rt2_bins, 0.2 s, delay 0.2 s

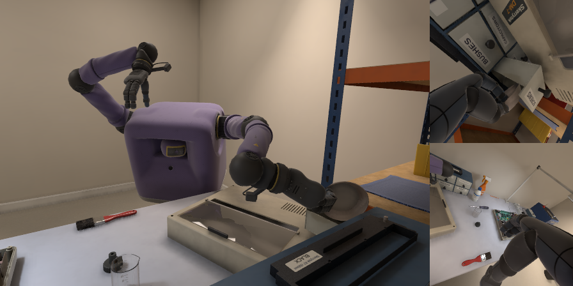R 476 9 368, 0 0 -100, 100 0 0, 83, tips 17 -11 104, 26 92 107, 7 92 107. L 623 553 179, -78 62 -10, -61 -71 34, 0, tips 17 -35 104, 26 -47 106, 7 -47 106. Camera 1187 416 390, -96 -21 -18, -21 98 2

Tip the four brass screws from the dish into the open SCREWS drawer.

0 128 128 128 128 128 128 0 128 128 128 128 128 128 128 128 128 128 128 128 129 128 129 255 128 128 128 128 128 128 128 128 128
